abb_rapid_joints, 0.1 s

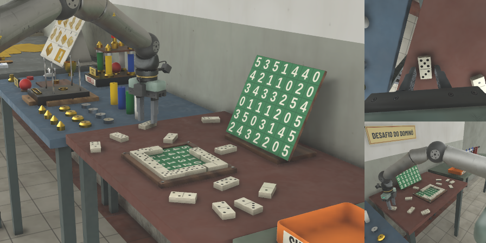R joints -27 64 -1 56 1 60 0, 654 309 29, 0 0 -100, 44 -90 0, 40. Torso joints 501. Base. Camera -6 -1122 475, 46 84 -28, 88 -48 0
MoveAbsJ [-27.0,64.4,-0.7,55.9,0.8,60.0,0.5], vmax, fine, tool0;
g_MoveTo 40.2;
Set_torso [500.7];
Set_base [0.0,0.0,0.0];

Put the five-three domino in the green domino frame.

MoveAbsJ [-27.0,65.1,-0.7,55.8,0.8,59.4,0.5], vmax, fine, tool0;
